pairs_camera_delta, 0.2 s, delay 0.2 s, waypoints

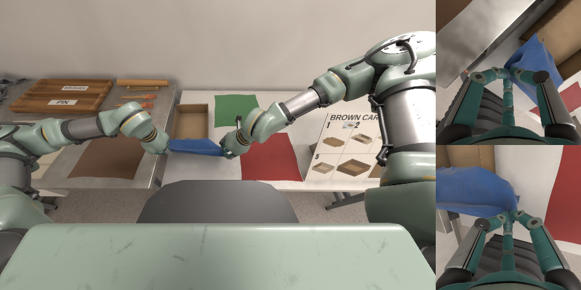R 33 24 596, -34 32 89, 79 61 8, 0, tips 0 -6 148, 9 4 149, -6 3 148. L -213 25 601, 5 39 92, 17 -91 37, 0, tips 0 10 145, 5 -4 143, -6 -4 143. Base. Head 0 57. Camera 1423, 0 -54 -84

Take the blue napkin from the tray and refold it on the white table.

R: position x=+7 y=+37 z=+3 rotation rx=+2.4 ry=-2.1 rz=-6.0 grip=+13 thumb thumb_x=+0 thumb_y=+17 thumb_z=-9 index index_x=-23 index_y=-12 index_z=-15 middle middle_x=+21 middle_y=-11 middle_z=-14 | L: position x=+8 y=+37 z=+3 rotation rx=+0.1 ry=+0.9 rz=-0.2 grip=-1 thumb thumb_x=+0 thumb_y=-9 thumb_z=-5 index index_x=-9 index_y=+6 index_z=-5 middle middle_x=+10 middle_y=+7 middle_z=-6 | base forward=+0 left=+0 turn_left=+0.0
